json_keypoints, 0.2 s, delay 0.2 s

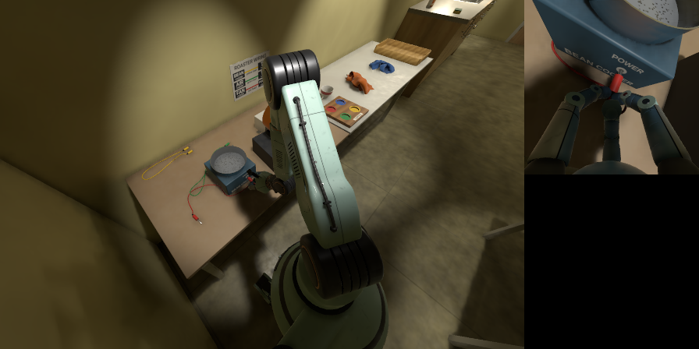R 393 -131 47, 69 5 -72, 1 -100 -6, 9, tips 0 -10 146, -1 7 142, 18 -10 95. Base. Camera 24 160 772, 42 -40 -82, -68 -73 0
{"arm": {"points": [310.5, -137.2, 134.1, 393.0, -117.0, 48.1, 393.2, -145.9, 46.4], "thumb": [0.0, -9.6, 145.7], "index": [-0.7, 7.3, 141.7], "middle": [17.7, -10.2, 95.2]}, "base": [0.0, 0.0, 0.000]}

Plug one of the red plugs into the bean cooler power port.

{"arm": {"points": [316.8, -114.7, 131.4, 399.3, -116.1, 43.0, 399.6, -145.3, 48.8], "thumb": [0.0, 9.4, 135.8], "index": [-4.6, -7.4, 138.6], "middle": [17.6, -9.9, 95.8]}, "base": [0.1, 0.1, 0.000]}
